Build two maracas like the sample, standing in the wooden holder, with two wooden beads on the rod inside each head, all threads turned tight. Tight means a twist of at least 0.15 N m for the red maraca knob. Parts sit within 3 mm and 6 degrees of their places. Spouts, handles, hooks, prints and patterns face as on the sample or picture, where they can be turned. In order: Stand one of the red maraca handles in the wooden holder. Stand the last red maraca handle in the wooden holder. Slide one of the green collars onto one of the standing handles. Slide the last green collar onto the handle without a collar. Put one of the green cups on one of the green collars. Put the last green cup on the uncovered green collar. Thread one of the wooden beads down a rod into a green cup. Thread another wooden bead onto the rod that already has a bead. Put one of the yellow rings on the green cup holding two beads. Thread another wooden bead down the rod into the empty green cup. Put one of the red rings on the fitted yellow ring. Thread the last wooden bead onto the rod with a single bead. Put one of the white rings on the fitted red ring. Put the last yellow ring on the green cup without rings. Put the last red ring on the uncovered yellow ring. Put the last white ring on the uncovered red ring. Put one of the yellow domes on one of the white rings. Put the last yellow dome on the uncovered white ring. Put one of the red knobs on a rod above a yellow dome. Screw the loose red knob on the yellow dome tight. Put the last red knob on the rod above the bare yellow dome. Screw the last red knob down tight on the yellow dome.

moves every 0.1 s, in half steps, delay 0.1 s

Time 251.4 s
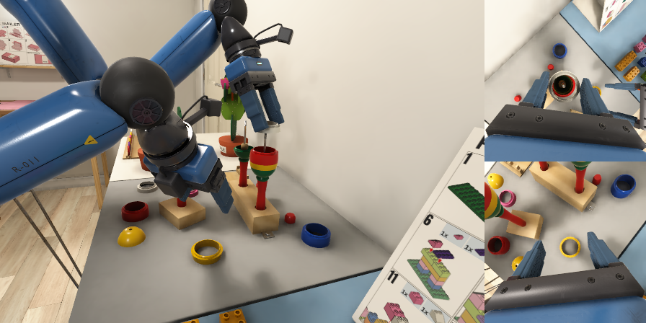C520 R484553353524582552590500457075e398532300 L512526378539588473443500418055e424519401

hold
hold
L500500500
L500502500
L501512498
L499522497
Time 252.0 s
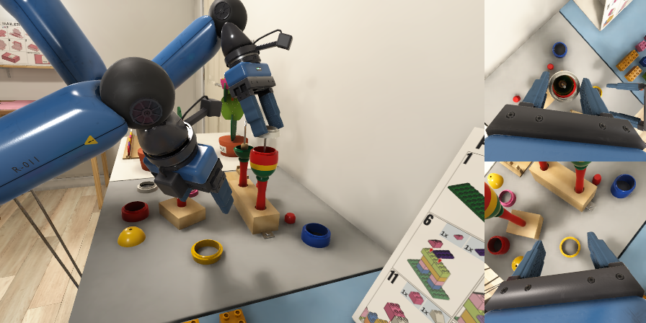C520 R484554353524582552590500457075e398532300 L512528378539588473443500418055e423520401

L498526499
L500526500
L500520500
L500514500
L500510500
